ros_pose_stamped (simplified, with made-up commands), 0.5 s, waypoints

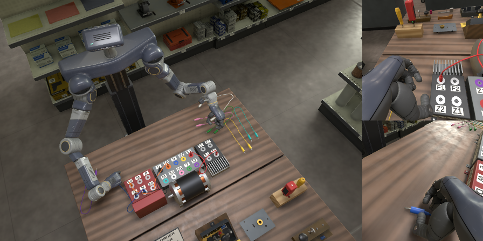R 404 -288 18, -45 -9 -89, -19 98 0, 9, tips 17 30 106, 18 64 107, 7 44 74, -10 40 66, -21 39 59. L 498 360 203, 20 -41 -89, -91 -43 0, 14, tips 17 -26 107, 17 -68 108, 6 -43 74, -10 -40 66, -21 -39 59. Base. Camera 1181 -140 1587, -50 22 -84, 48 88 -5
right_pose: {position: {x: 0.4042, y: -0.2878, z: 0.0184}, orientation: {x: 0.095, y: -0.968, z: 0.023, w: 0.232}}
right_gripper: {position: 0.0091}
right_thumb: {thumb_x: 0.0172, thumb_y: 0.0298, thumb_z: 0.1057}
right_index: {index_x: 0.0177, index_y: 0.0639, index_z: 0.1071}
right_middle: {middle_x: 0.0066, middle_y: 0.0439, middle_z: 0.0739}
right_ring: {ring_x: -0.0098, ring_y: 0.0401, ring_z: 0.0660}
right_little: {little_x: -0.0214, little_y: 0.0389, little_z: 0.0592}
left_pose: {position: {x: 0.4984, y: 0.3600, z: 0.2029}, orientation: {x: 0.821, y: -0.522, z: 0.198, w: 0.124}}
left_gripper: {position: 0.0144}
left_thumb: {thumb_x: 0.0174, thumb_y: -0.0261, thumb_z: 0.1065}
left_index: {index_x: 0.0171, index_y: -0.0678, index_z: 0.1077}
left_middle: {middle_x: 0.0062, middle_y: -0.0432, middle_z: 0.0740}
left_ring: {ring_x: -0.0100, ring_y: -0.0405, ring_z: 0.0659}
left_little: {little_x: -0.0212, little_y: -0.0392, little_z: 0.0595}
base: {forward: 0.0000, left: 0.0000, turn_left: 0.000}

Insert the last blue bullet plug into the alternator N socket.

right_pose: {position: {x: 0.4045, y: -0.2876, z: -0.0049}, orientation: {x: 0.095, y: -0.967, z: 0.023, w: 0.234}}
right_gripper: {position: 0.0019}
right_thumb: {thumb_x: 0.0178, thumb_y: 0.0339, thumb_z: 0.1066}
right_index: {index_x: 0.0188, index_y: 0.0577, index_z: 0.1078}
right_middle: {middle_x: 0.0056, middle_y: 0.0439, middle_z: 0.0743}
right_little: {little_x: -0.0209, little_y: 0.0391, little_z: 0.0590}
left_pose: {position: {x: 0.4994, y: 0.3602, z: 0.2023}, orientation: {x: 0.821, y: -0.521, z: 0.197, w: 0.124}}
left_gripper: {position: 0.0147}
left_index: {index_x: 0.0177, index_y: -0.0680, index_z: 0.1082}
left_middle: {middle_x: 0.0062, middle_y: -0.0433, middle_z: 0.0742}
left_ring: {ring_x: -0.0100, ring_y: -0.0405, ring_z: 0.0655}
left_little: {little_x: -0.0208, little_y: -0.0393, little_z: 0.0589}
base: {forward: -0.0001, left: 0.0000, turn_left: 0.000}
